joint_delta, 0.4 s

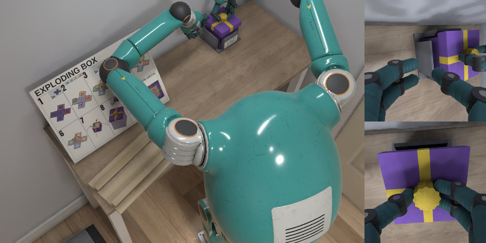R joints 130 44 -109 57 120 -79 106, 652 -152 903, 0 -1 -100, 30 -95 1, 23, tips 0 -20 145, 12 19 146, -12 20 147. L joints 104 47 -63 94 -104 63 -6, 610 -33 919, 36 -46 -81, 12 -84 53, 15, tips 0 17 145, 12 -16 147, -12 -16 147. Torso joints 386. Base. Camera -392 416 2021, 49 -18 -85, -36 -93 0

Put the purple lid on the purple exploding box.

R489498501501495510502485t500516494i500489497m500487496 L500499500498500500499501t500500500m500500500 B500500500
